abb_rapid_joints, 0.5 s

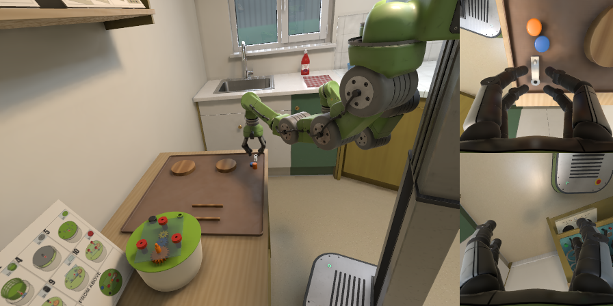R joints 48 -37 47 107 109 161 -29, 251 -386 34, 0 0 -100, 0 100 0, 126, tips 18 -74 147, 18 74 147, -18 74 147, -18 -74 147. L joints -36 36 23 41 136 125 10, 541 -140 49, 0 0 -100, 95 30 0, 26, tips 18 21 146, 18 -21 147, -18 -21 146, -18 21 146. Torso joints 736. Base. Camera 101 813 647, 45 -74 -49, -88 -46 -12
T_ROB_R: MoveAbsJ [47.8,-36.7,47.0,107.0,108.7,160.8,-29.1], vmax, fine, tool0;
T_ROB_R: g_MoveTo 126.1;
T_ROB_R: Set_thumb [18.4,-73.9,146.7];
T_ROB_R: Set_index [18.4,73.7,146.7];
T_ROB_R: Set_middle [-18.4,73.7,146.7];
T_ROB_R: Set_ring [-18.4,-73.7,146.7];
T_ROB_L: MoveAbsJ [-36.3,36.3,23.4,40.6,136.1,124.8,10.3], vmax, fine, tool0;
T_ROB_L: g_MoveTo 26.1;
T_ROB_L: Set_thumb [18.2,21.1,146.3];
T_ROB_L: Set_index [18.4,-21.0,146.5];
T_ROB_L: Set_middle [-18.4,-20.9,146.3];
T_ROB_L: Set_ring [-18.4,20.8,146.1];
Set_torso [736.3];
Set_base [0.0,0.0,0.0];

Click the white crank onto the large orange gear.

T_ROB_R: Set_index [18.4,73.6,146.7];
T_ROB_R: Set_middle [-18.4,73.6,146.7];
T_ROB_R: Set_ring [-18.4,-73.6,146.7];
T_ROB_L: MoveAbsJ [-36.4,37.4,18.8,40.4,139.7,118.8,16.1], vmax, fine, tool0;
T_ROB_L: g_MoveTo 26.5;
T_ROB_L: Set_index [18.4,-20.9,146.6];
T_ROB_L: Set_middle [-18.4,-20.8,146.4];
T_ROB_L: Set_ring [-18.4,20.7,146.2];
Set_base [0.1,-0.1,0.0];
